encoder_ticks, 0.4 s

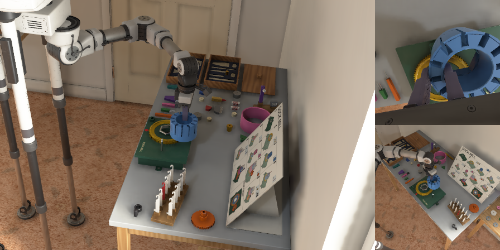R joints -53 89 89 108 92 91 123, 721 -10 152, 1 0 -100, 3 -100 0, 22. Torso joints 676. Base. Camera 937 -1577 1272, -10 80 -59, 98 17 5
1446,3059,3063,3282,3090,3082,3447,22,676,0,0,2048

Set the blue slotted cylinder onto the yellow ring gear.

1305,3046,3080,3433,3100,3075,3443,0,676,0,0,2048
